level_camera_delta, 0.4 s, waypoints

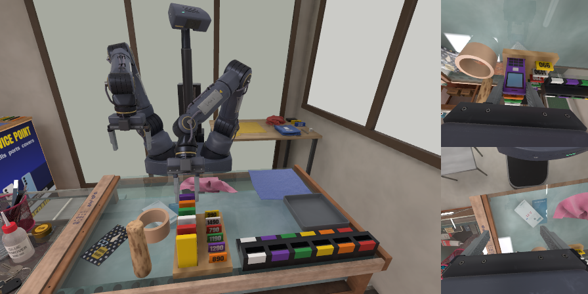R -320 304 690, 0 100 0, 100 0 8, 110. L -93 385 497, 8 82 -56, 99 0 13, 45. Base. Camera 1405, 1 40 92, 100 -2 0

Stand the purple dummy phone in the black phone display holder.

R500500500500500500500 L500486500500500500495 B500500500
